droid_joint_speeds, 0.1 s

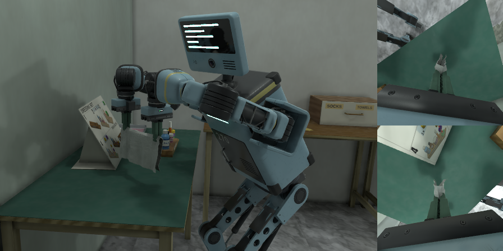R joints 141 34 -90 96 106 -99 -43, 519 -155 987, 0 0 -100, -96 -27 0, 2. L joints 144 20 -90 100 111 -94 6, 459 42 986, -1 0 -100, 96 28 -1, 3. Torso joints 316. Base. Camera 898 1194 1316, -43 -88 -22, -90 43 3

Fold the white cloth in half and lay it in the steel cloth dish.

[0.00, 0.00, 0.00, 0.00, 0.00, 0.00, 0.00, 0.95, 0.00, 0.00, 0.00, 0.00, 0.00, 0.00, 0.00, 0.95, 0.000, 0.000, 0.000, 0.00]
